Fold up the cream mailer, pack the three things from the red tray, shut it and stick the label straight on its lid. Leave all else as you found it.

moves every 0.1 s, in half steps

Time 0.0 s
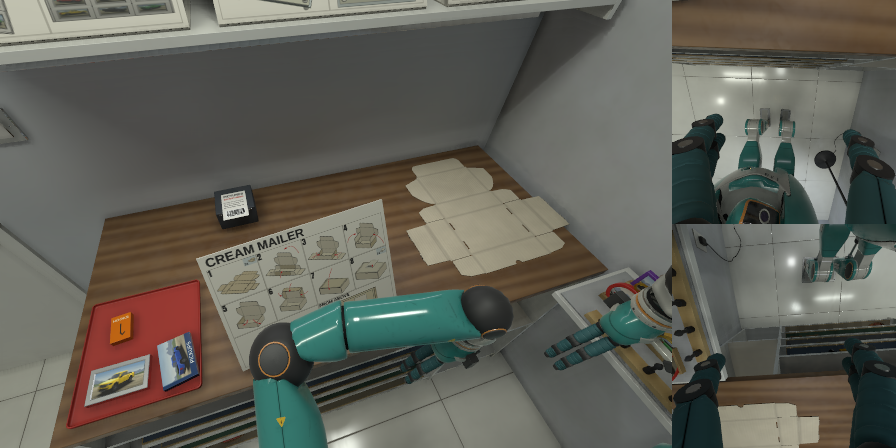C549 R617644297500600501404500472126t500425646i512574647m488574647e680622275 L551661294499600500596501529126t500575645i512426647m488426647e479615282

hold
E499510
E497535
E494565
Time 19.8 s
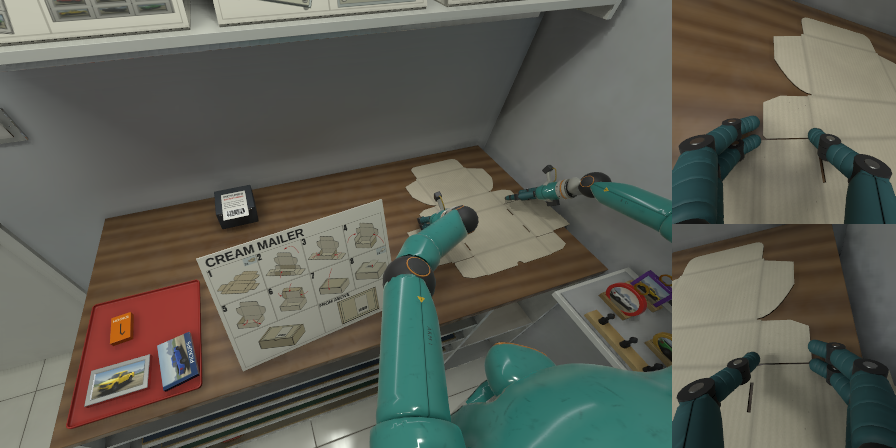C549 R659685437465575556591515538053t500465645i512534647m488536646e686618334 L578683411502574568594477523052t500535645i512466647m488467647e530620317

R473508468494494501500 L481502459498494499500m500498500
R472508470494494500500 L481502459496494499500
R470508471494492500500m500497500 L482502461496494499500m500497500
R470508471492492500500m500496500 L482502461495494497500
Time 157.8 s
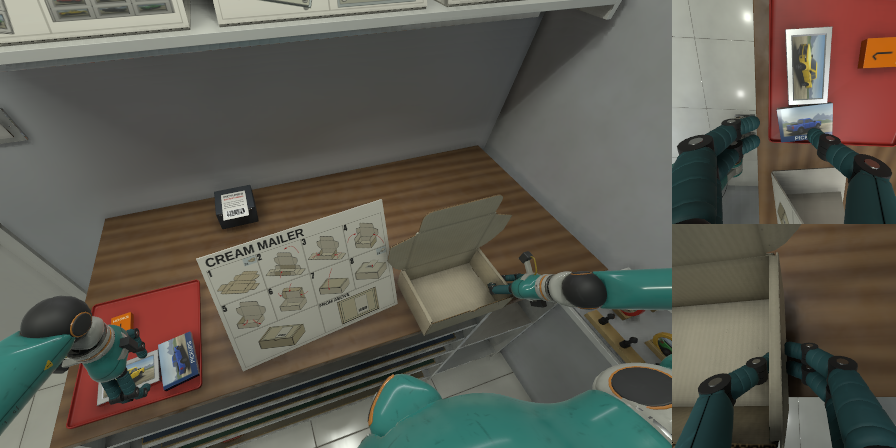C549 R610683350479583552595504532003t500487643i512507644m488507645e669584290 L405660288499600500470500595055t500536645i512464646m488464646e405587216

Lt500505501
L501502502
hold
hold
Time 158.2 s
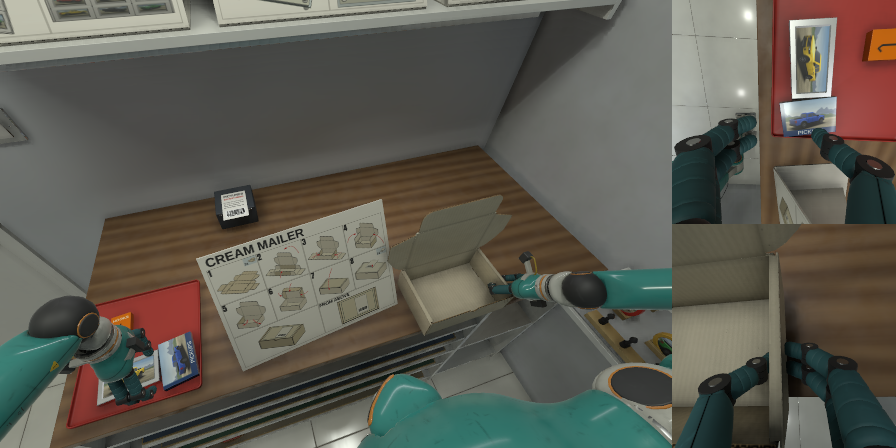C549 R610683350479583552595504532003t500487643i512507644m488507645e669584289 L406660288500600500470500595060t500539646i512462646m488462646e405587216

L476512503500496500500t500501500i500498500m500498500
L452526507500494500500t500504500i500496500m500496500
L443534508500494500500t500507500i500493500m500493500
L442534509500492500500t500504500i500496500m500496500
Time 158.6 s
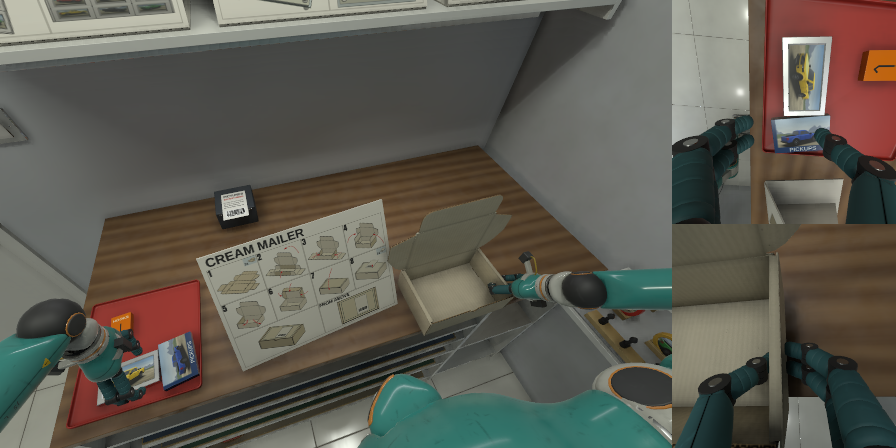C549 R610683350479583552595504532003t500487643i512507644m488507645e669584289 L396665290500600500466500594069t500544646i512458646m488458647e404589218

L444532509500492500500t500508500i500492500m500492500
L443530508500494500500t500504500i500496500m500496500
L443532508501494502500t500509500i500491500m500491500
L448530507501492502500
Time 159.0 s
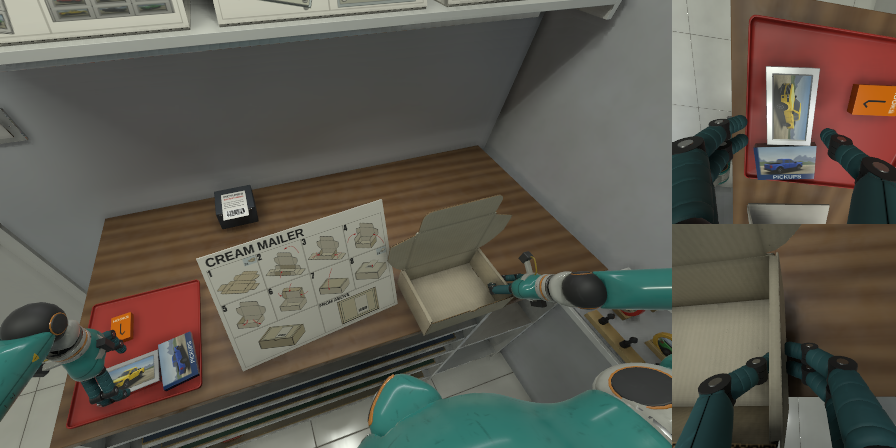C549 R610683350479583552595504532003t500487643i512507644m488507645e669584289 L384672292500600500461500592083t500551646i512450647m488450647e403595222

L468518506
hold
L500500500
hold
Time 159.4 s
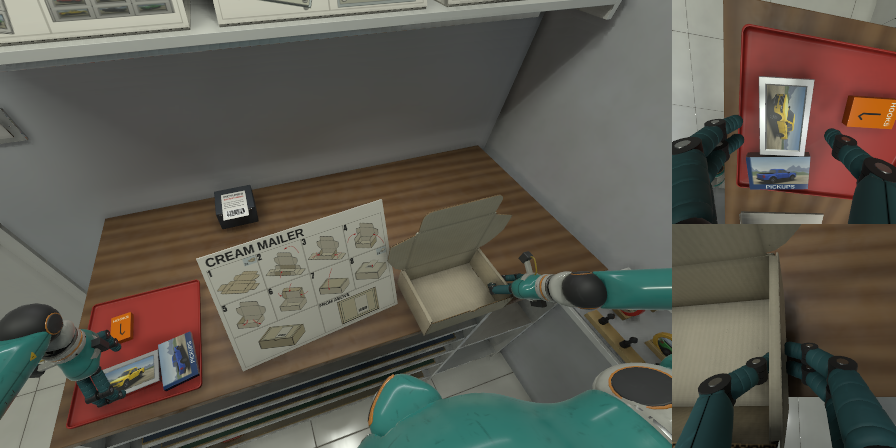C549 R610683350479583552595504532003t500487643i512507644m488507645e669584290 L381673292500600500460500592090t500554646i512447646m488447647e402597224

hold
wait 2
L501498497
hold
hold
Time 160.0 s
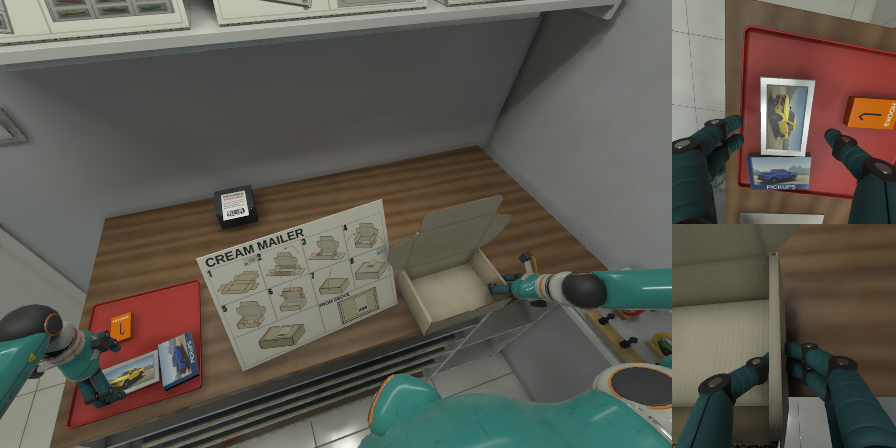C549 R610683350479583552595504532003t500487643i512507644m488507645e669584290 L381673292500600500460500592090t500554646i512447646m488447647e402596223

hold
L504522502t500499500
L507544503500502500500
L506546501
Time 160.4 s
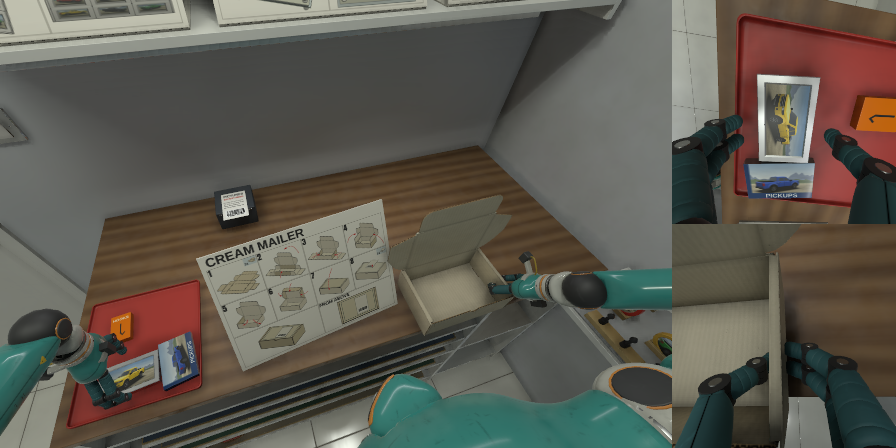C549 R610683350479583552595504532003t500487643i512507644m488507645e669584290 L382679292500600500461500592089t500553646i512447646m488447647e402598224

L502536499
L500532500
L500530500
L500518500
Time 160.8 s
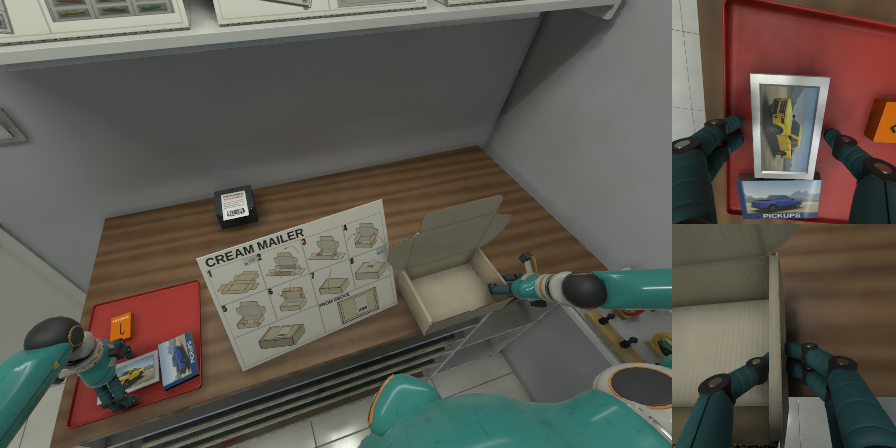C549 R610683350479583552595504532003t500487643i512507644m488507645e669584290 L382686292500600500461500592089t500553646i512447646m488447647e402602225

L500506500
Lt500496500i500505500m500504500
Lt500489500i500513500m500512500
Lt500489500m500512500
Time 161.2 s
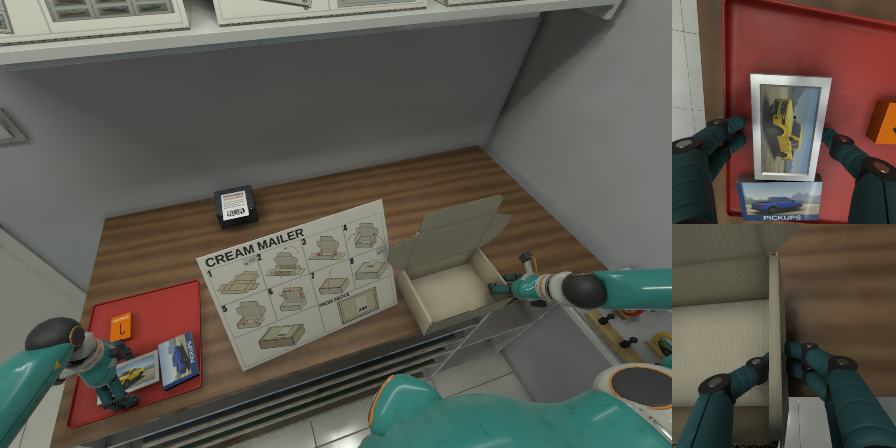C549 R610683350479583552595504532003t500487643i512507644m488507645e669584290 L382686292500600500461500592077t500547646i512453646m488452646e402602225

Lt500499500i500512500m500513500
Lt500503500i500501500m500501500
Lt500494500i500506500m500504500
Lt500483499i500509500m500508500
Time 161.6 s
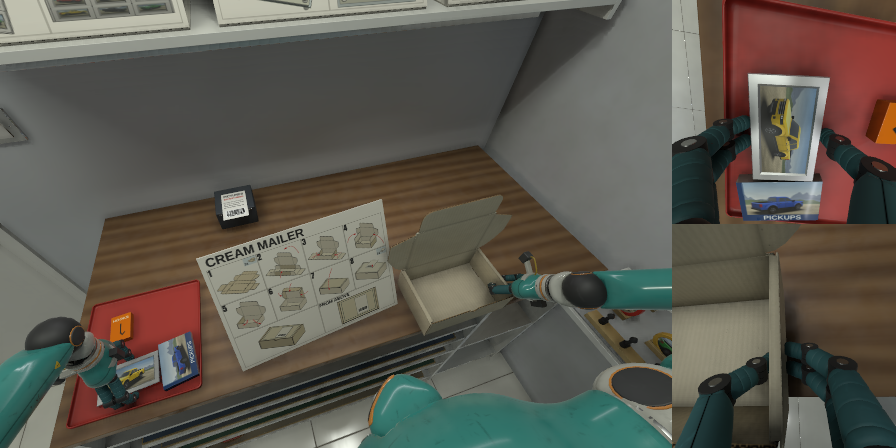C549 R610683350479583552595504532003t500487643i512507644m488507645e669584290 L382686292500600500461500592072t500546646i512457646m488457646e402602226

Lt500481498i500514499m500513499
Lt500482497i500519498m500519498
Lt500480497i500521498m500520498
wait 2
L498486501i500519498
L498468501
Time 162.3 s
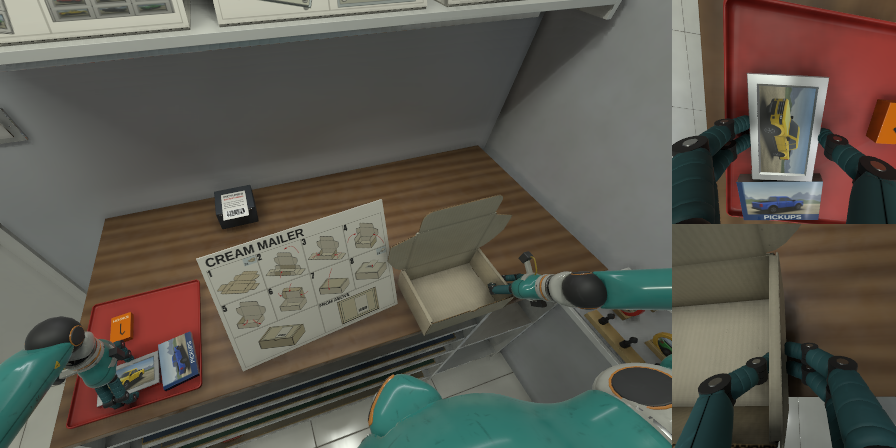C549 R610683350479583552595504532003t500487643i512507644m488507645e669584289 L382685292500600499461501592069t500544646i512458647m488458646e402601225

L498456501
L504454500
L523440499
L541426497
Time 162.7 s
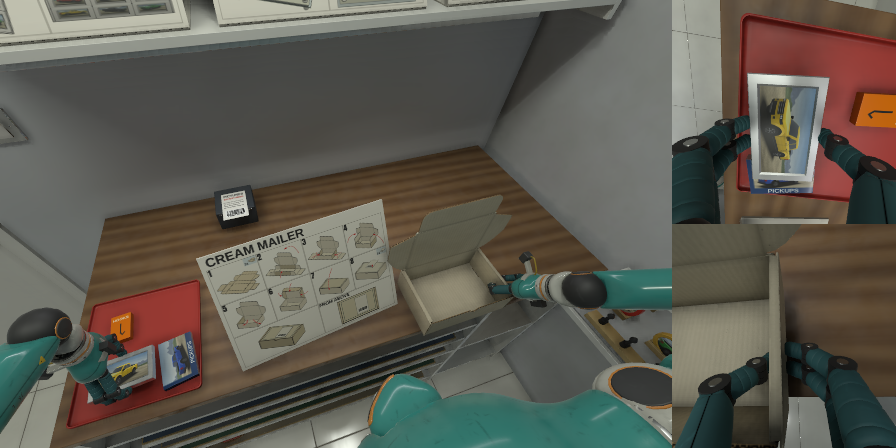C549 R610683350479583552595504532003t500487643i512507644m488507645e669584289 L384674292500600500461500592069t500545646i512458647m488458647e402596223

L560428493
L576438489
L596454484499502498500
L612470483
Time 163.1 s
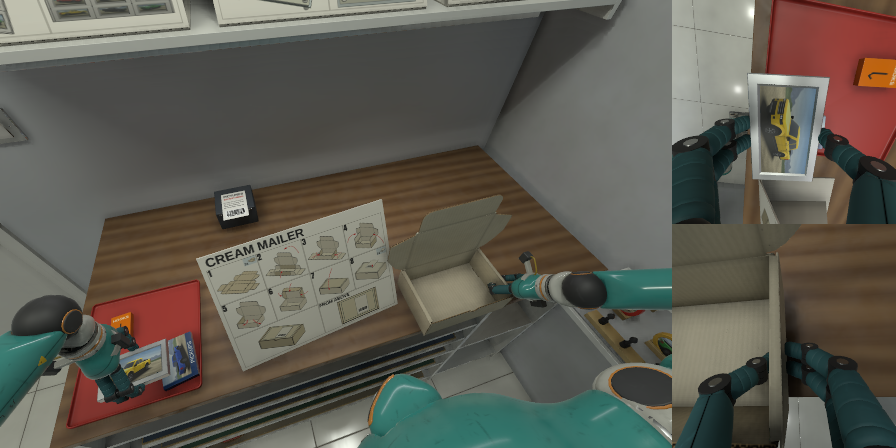C549 R610683350479583552595504532003t500487643i512507644m488507645e669584290 L401661290499600500461500592069t500545646i512458647m488458647e405588217

L622484486
L625490496499502498500
L625494503
L626496507501502497500e491522549
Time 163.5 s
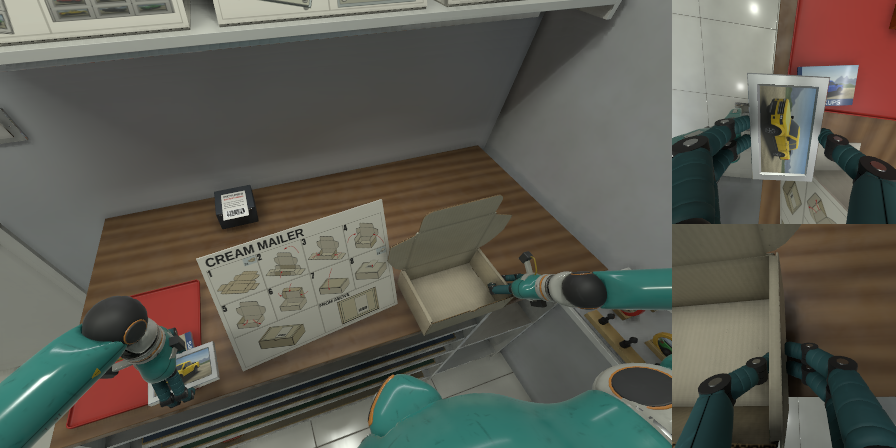C549 R610683350479583552595504532003t500487643i512507644m488507645e669584290 L427658288499600500462500593069t500545646i512458647m488458647e404588219

L624496520
L621496534
L620498540499502498500
L618498541
